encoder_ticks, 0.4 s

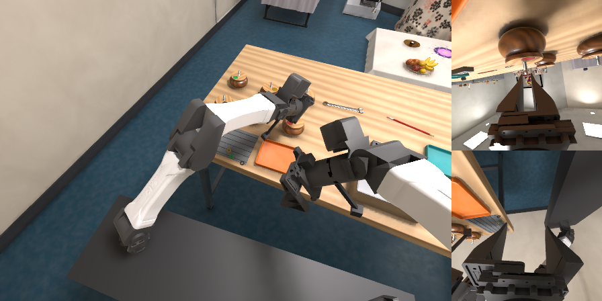R joints 33 -5 113 49 57 -34, 276 -71 981, -2 64 -77, -96 20 19, 75. L joints 34 51 58 12 93 -2, 616 -59 932, 73 -43 -53, 54 84 6, 16. Camera 22 22 1495, 54 18 -83, 31 -95 0
2428,1988,3331,2605,2696,1663,75,2432,2634,2710,2187,3106,2022,16

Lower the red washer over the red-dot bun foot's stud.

2428,1988,3331,2605,2696,1663,75,2432,2641,2703,2182,3105,2020,15
